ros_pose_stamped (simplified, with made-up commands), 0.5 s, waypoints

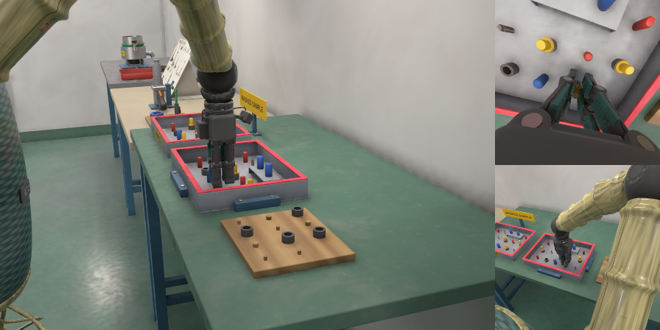R 580 166 39, 0 0 -100, 15 -99 0, 12. Camera 480 -945 428, 14 94 -31, 99 -15 -2
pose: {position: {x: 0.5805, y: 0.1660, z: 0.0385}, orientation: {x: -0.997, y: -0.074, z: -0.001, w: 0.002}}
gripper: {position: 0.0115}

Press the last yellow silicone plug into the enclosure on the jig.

pose: {position: {x: 0.5797, y: 0.1662, z: 0.0413}, orientation: {x: -0.997, y: -0.074, z: 0.002, w: 0.003}}
gripper: {position: 0.0297}
